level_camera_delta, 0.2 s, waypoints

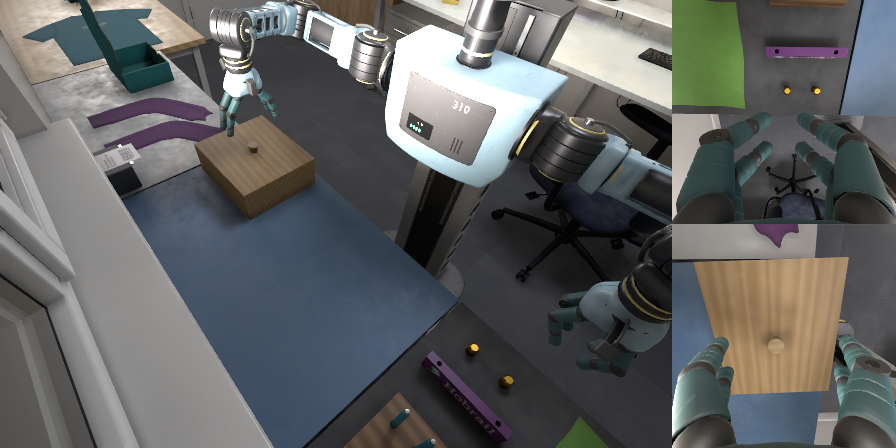R -200 533 770, 2 100 1, 77 -2 64, 112, tips 18 -66 131, 19 66 131, -19 66 131, -19 -67 131. L 376 494 185, -1 100 0, -65 0 76, 26, tips 19 21 131, 19 -21 131, -19 -21 131, -19 21 131. Base. Camera 716, 3 78 63, 100 -4 0

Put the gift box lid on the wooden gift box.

R500483520500499501500t499501501i500500500m500500500r500500500 L500500500t500499500i500500500m500500500r500501500 B500500500
